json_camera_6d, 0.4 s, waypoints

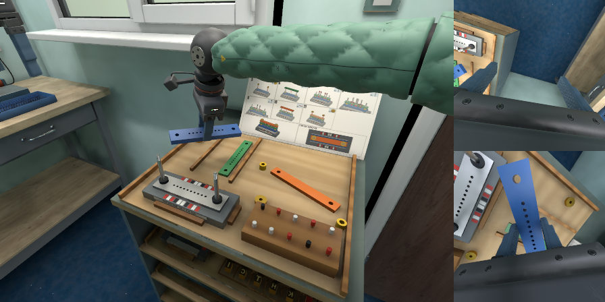R -59 -55 609, -14 70 70, -31 -70 64, 40. L -427 -168 458, 3 83 56, -93 -19 32, 110. Base. Camera 431, -3 -83 -56
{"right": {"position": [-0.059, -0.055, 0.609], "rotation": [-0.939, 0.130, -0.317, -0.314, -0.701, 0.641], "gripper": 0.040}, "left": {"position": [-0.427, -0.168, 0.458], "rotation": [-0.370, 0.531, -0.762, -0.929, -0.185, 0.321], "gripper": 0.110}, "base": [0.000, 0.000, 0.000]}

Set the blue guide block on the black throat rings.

{"right": {"position": [-0.083, -0.032, 0.531], "rotation": [-0.990, -0.107, 0.093, 0.140, -0.629, 0.764], "gripper": 0.029}, "left": {"position": [-0.427, -0.168, 0.458], "rotation": [-0.370, 0.531, -0.762, -0.929, -0.185, 0.322], "gripper": 0.110}, "base": [0.000, 0.000, 0.000]}
